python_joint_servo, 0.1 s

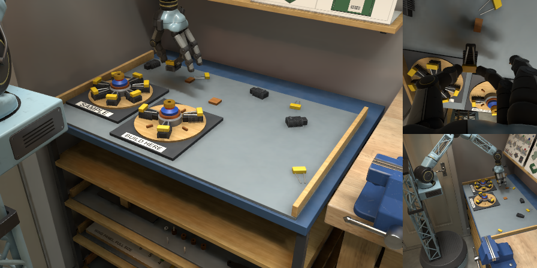R joints -28 53 -45 94 46 53 56, 781 -19 135, 1 1 -100, 0 -100 -1, 29, tips 0 -29 176, 30 95 177, 0 24 177, -30 95 176. Torso joints 658. Camera -413 -760 718, 75 39 -54, 46 -89 0
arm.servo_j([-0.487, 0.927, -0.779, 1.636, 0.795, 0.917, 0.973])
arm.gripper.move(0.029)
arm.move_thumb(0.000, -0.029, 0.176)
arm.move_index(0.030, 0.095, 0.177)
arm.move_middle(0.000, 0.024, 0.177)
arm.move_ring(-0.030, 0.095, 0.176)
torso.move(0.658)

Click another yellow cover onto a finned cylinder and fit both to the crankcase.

arm.servo_j([-0.531, 0.848, -0.817, 1.780, 0.790, 0.880, 1.016])
arm.gripper.move(0.014)
arm.move_thumb(0.000, -0.014, 0.171)
arm.move_index(0.030, 0.095, 0.176)
arm.move_middle(0.000, 0.002, 0.169)
arm.move_ring(-0.030, 0.095, 0.177)
